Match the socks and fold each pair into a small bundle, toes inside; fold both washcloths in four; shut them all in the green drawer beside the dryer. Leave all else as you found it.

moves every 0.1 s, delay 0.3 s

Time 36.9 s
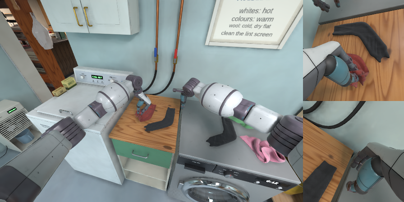C538 R558646430500600500524500597047t521524653i530591654m505592654e612581305 L478654413462591486414460469000t521457654i532439655m506439654e410603326 E509537

L515512507497499512500
L511512505497499509500
L508510503498499506500
L503506502
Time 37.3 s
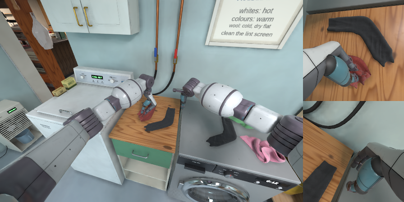C538 R558646430500600500524500597047t521524653i530591654m505592654e612581304 L485657416445581478425441471000t520457654i531439654m506439654e428597333 E509537

hold
hold
hold
hold
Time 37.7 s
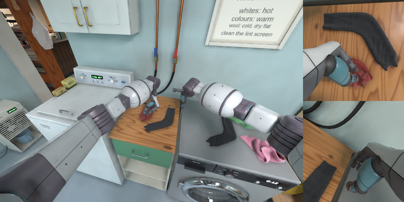C538 R558646430500600500524500597047t521524653i530591654m505592654e611581304 L488661417438574474431433472000t520457654i531439654m506439653e440594336 E509537

L503501502500498500500
L504501505500496500500
L505501506500494500500
L504501506500494500500
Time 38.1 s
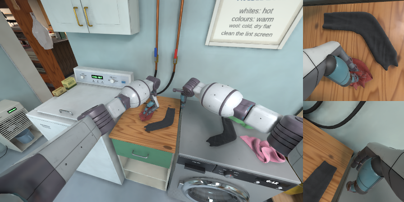C538 R558646430500600500524500597047t521524653i530591654m505592654e612581305 L488661418438575475431433472000t520457654i531439654m506439653e440594336 E509537

L504501506500494500500
L505500506500495500500
hold
L501500502
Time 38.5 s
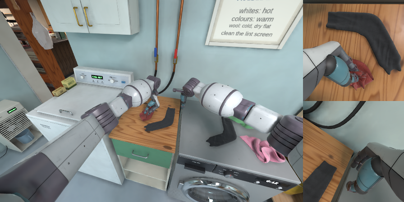C538 R558646430500600500524500597047t521524653i530591654m505592654e612581305 L489662419440574470433433467000t520457654i531439654m506439653e444593336 E509537

hold
hold
hold
hold
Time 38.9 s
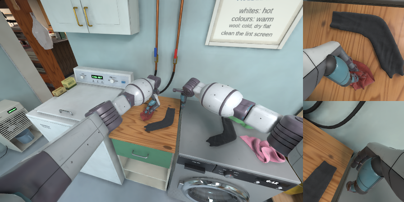C538 R558646430500600500524500597047t521524653i530591654m505592654e611581305 L490661421442574467435433464000t520457654i531439654m506439653e448591337 E509537

L499499499t504474490i497513494m501503497
L499498499t502489496i498498499m500493500
L498498499t502504499i499485501m500484501
L499498500t502509500i500483501m500483501
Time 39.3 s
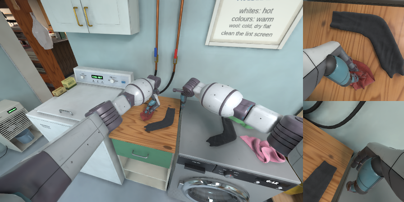C538 R558646430500600500524500597047t521524653i530591654m505592654e612581305 L490661421442574467435433464000t520457654i531439654m506439653e448591337 E509537

L498498499t502512501i500481501m500485501
L499497499t500507500i500491499m500493500
L499497499t500502500i500498499m500498500
L502494502i500502499m500501500
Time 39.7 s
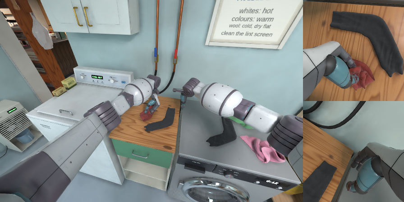C538 R558646430500600500524500597047t521524653i530591654m505592654e612581305 L490661421442575468435433464017t521461653i530424655m506423654e447591337 E509537

L506490504
L509487505
L510488505
L510488505
